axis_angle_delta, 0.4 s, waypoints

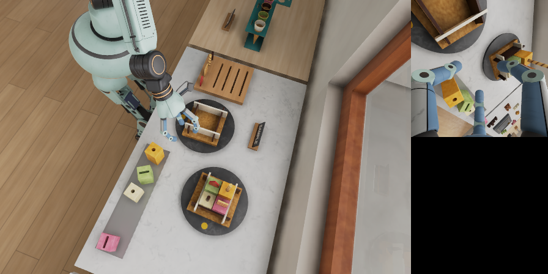R 413 -346 985, 46 -18 -87, 48 -77 42, 68, tips 0 -42 147, 36 21 147, -36 21 147. Base. Camera 556 -676 1734, -8 40 -91, 94 34 7

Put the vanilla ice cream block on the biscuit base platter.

position: -2.1 -5.9 0.1; rotation: -0.46 0.39 0.80 36.8; gripper: 6.8; thumb: 0.0 0.0 0.0; index: 0.0 0.0 0.0; middle: 0.0 0.0 0.0
base: 0.0 0.0 0.0
